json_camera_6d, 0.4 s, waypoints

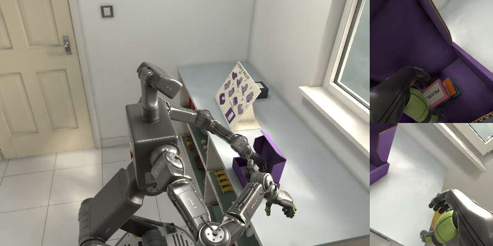R 361 348 1271, -2 83 56, 97 -11 20, 54, tips 15 13 124, 21 81 125, 4 81 126, -12 81 122, -28 84 109. L 346 252 1597, -3 81 59, -97 11 -20, 63, tips 15 -8 124, 21 -86 125, 4 -85 125, -13 -86 122, -27 -87 109. Base. Camera 1905, 1 -83 -56
{"right": {"position": [0.361, 0.348, 1.271], "rotation": [-0.226, -0.552, 0.803, 0.974, -0.111, 0.198], "gripper": 0.054, "thumb": [0.015, 0.013, 0.124], "index": [0.021, 0.081, 0.125], "middle": [0.004, 0.081, 0.126], "ring": [-0.012, 0.081, 0.122], "little": [-0.028, 0.084, 0.109]}, "left": {"position": [0.346, 0.252, 1.597], "rotation": [0.223, 0.577, -0.786, -0.974, 0.108, -0.196], "gripper": 0.063, "thumb": [0.015, -0.008, 0.124], "index": [0.021, -0.086, 0.125], "middle": [0.004, -0.085, 0.125], "ring": [-0.013, -0.086, 0.122], "little": [-0.027, -0.087, 0.109]}, "base": [0.000, 0.000, 0.000]}

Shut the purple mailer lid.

{"right": {"position": [0.361, 0.348, 1.271], "rotation": [-0.226, -0.552, 0.803, 0.974, -0.111, 0.198], "gripper": 0.054, "thumb": [0.015, 0.012, 0.124], "index": [0.021, 0.081, 0.125], "middle": [0.004, 0.082, 0.126], "ring": [-0.012, 0.082, 0.122], "little": [-0.028, 0.083, 0.109]}, "left": {"position": [0.345, 0.251, 1.596], "rotation": [0.223, 0.576, -0.787, -0.974, 0.108, -0.197], "gripper": 0.063, "thumb": [0.015, -0.007, 0.124], "index": [0.021, -0.087, 0.125], "middle": [0.004, -0.086, 0.125], "ring": [-0.013, -0.087, 0.122], "little": [-0.027, -0.087, 0.109]}, "base": [0.000, 0.000, 0.000]}
